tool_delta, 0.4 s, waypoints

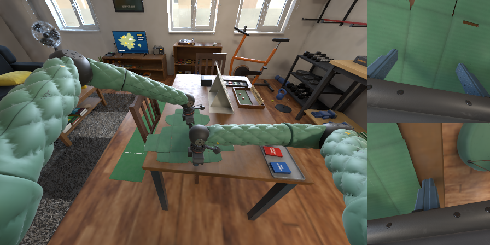R 64 609 387, 0 100 0, 0 0 -100, 0. L 53 605 654, 17 98 0, 1 0 -100, 110. Base. Head 0 40. Camera 638, 0 65 76, 100 0 0

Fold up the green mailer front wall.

R500500508 L497501521500500500500 B500500500
